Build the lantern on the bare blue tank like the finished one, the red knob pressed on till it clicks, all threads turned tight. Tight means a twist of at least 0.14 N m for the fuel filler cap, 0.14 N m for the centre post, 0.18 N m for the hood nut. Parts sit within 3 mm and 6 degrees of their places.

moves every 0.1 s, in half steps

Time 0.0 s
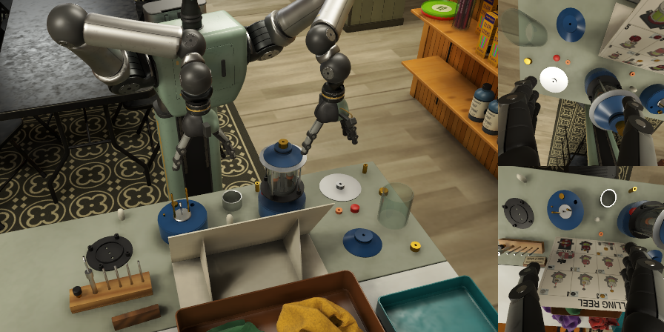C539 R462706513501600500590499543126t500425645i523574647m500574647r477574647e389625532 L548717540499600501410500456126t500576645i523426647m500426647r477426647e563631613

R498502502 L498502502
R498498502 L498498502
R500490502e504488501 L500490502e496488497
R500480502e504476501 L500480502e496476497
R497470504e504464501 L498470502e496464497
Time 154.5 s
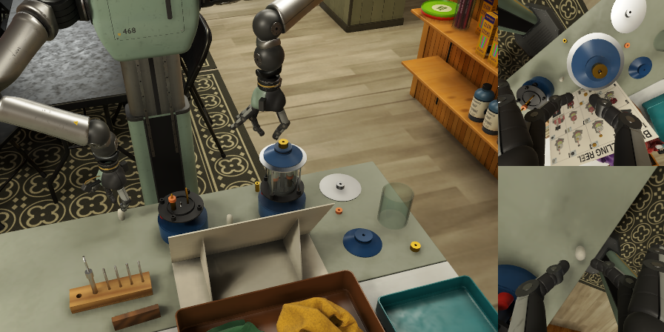C539 R389771538498600503425497566032t500473645i523600632m500523647r477602629e331663514 L507710543500600500592500461024t500522645i523398629m500480646r477401632e554614592

Rt500502500i500504497m500501500r500500499 L504500503
Rr500501499
hold
Ri500501499r500501500
hold
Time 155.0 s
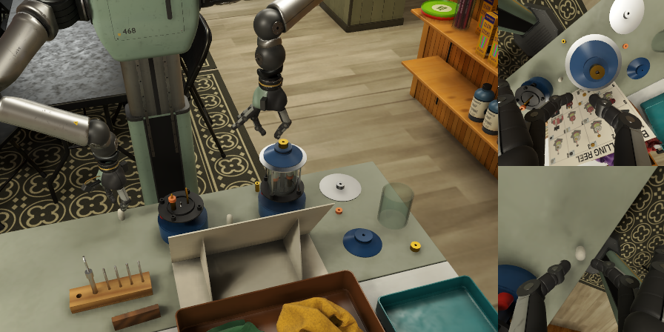C539 R389771538498600503425497566031t500475645i523603629m500523646r477603628e331663514 L508710543500600500592500461024t500522645i523398629m500480646r477401632e554614593

hold
hold
L498502502
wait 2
R499508504500502502500
R497518506
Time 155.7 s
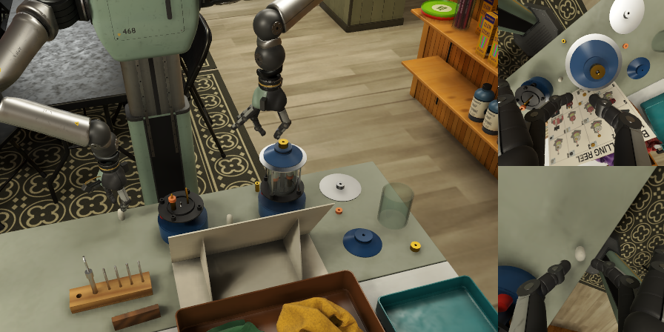C539 R389772538497600503426496567031t500475645i523602629m500523646r477602629e331663514 L507710543500600500592500461024t500522645i523398629m500480646r477401632e554614592

R497530504
R498536502
R500534502
R500530502500500500500
R498520502
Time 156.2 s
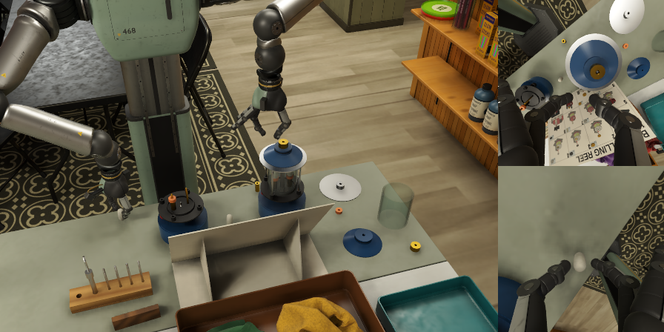C539 R388780538497600503426496567031t500475645i523602629m500523646r477602629e333668515 L507710543500600500592500461024t500522645i523398629m500480646r477401632e554614592

R500510502
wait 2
Rt500502500m500499500
Rt500505500m500495500
Rt500508500m500492500
Rt500505500m500496500
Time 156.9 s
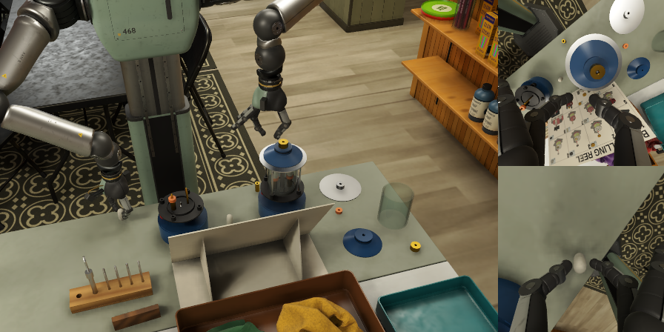C539 R388781538497600503426496567024t500478645i523602629m500520647r477602629e333668516 L507710543500600500592500461024t500522645i523398629m500480646r477401632e554614592

Rt500504499i500497502m500495499r500499501
Rt500501500i500500499m500499500r500500499
Rt500504500i500501499m500496500
Rt500502500i500501500m500496499r500500499
Rt500503499i500499502m500495498r500499501
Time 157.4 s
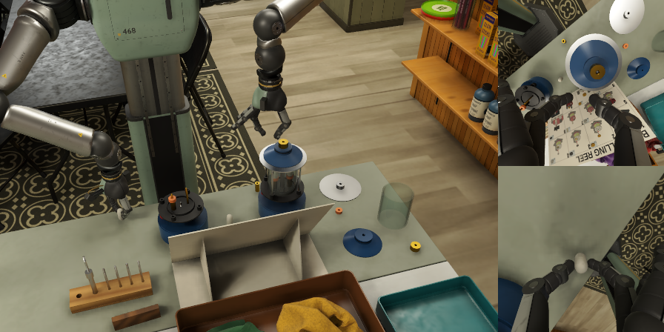C539 R388781538497600503426496567018t500482645i523603629m500517647r477599632e333668516 L507710543500600500592500461024t500522645i523398629m500480646r477401632e554614592

Rt500504499i500495505m500494498r500499501
Ri500494505r500499501
Rr500499501
hold
Ri500498502r500499501
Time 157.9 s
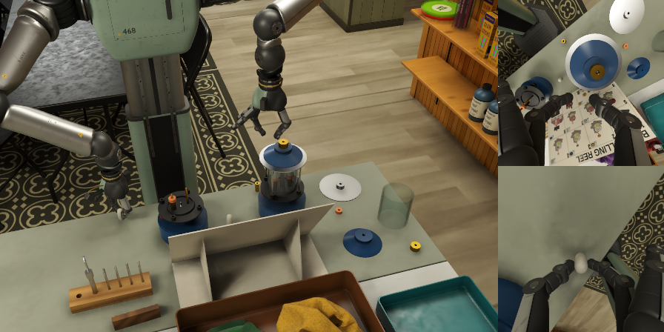C539 R388781538497600503426496567017t500482645i523596635m500517646r477597634e333668516 L507710543500600500592500461024t500522645i523398629m500480646r477401632e554614592

R500490502i500497502r500499501
R502472500e502476488
R515448495500496500500
R534428490500490500500i500498501
R560418485500486500500
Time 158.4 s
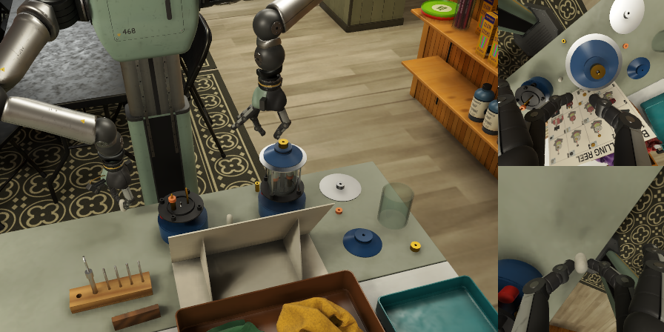C539 R392770537497600503423496564017t500482645i523593637m500517646r477597635e335662512 L507710543500600500592500461024t500522645i523398629m500480646r477401632e554614592

R577418480500482500500
R588418476500478502500e588444466
R590422477500478502500e602420467
R594426475500478500500e605410475
R592432477502476500500e598414488 L497500504
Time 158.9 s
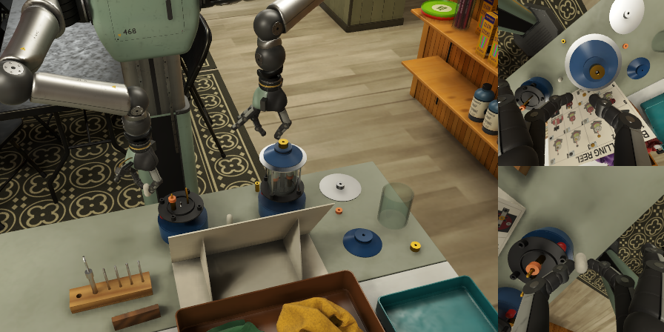C539 R418746530496600502412496547017t500482645i523592637m500517646r477596635e359646504 L508710543500600500592500461024t500522645i523398629m500480646r477401632e554614592

R590442477500478500500e586432498
R577458480500482500500e571456503
R556478486500486500500
R536492491500490498500
R520500494500494498500
